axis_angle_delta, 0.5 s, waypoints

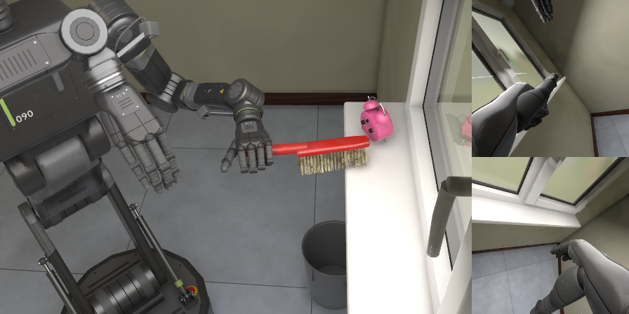R 431 73 270, 0 0 -100, 100 0 0, 96, tips 15 -12 123, 21 106 124, 4 106 125, -13 107 122, -28 104 102. L 390 282 20, 57 -38 -73, -62 39 -69, 0, tips 65 -95 80, 22 -43 66, 5 -39 64, -12 -39 65, -28 -42 69. Camera 1033 -141 867, -60 37 -70, 61 79 -10

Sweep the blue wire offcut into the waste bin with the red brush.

right position: -0.1 0.0 0.1
left position: -14.1 8.0 0.2; rotation: 0.04 -0.01 1.00 9.0; thumb: -0.1 -0.1 0.0; index: 0.0 -0.1 -0.3; middle: 0.1 -0.3 -0.3; ring: 0.0 -0.2 -0.3; little: 0.0 0.0 -0.1
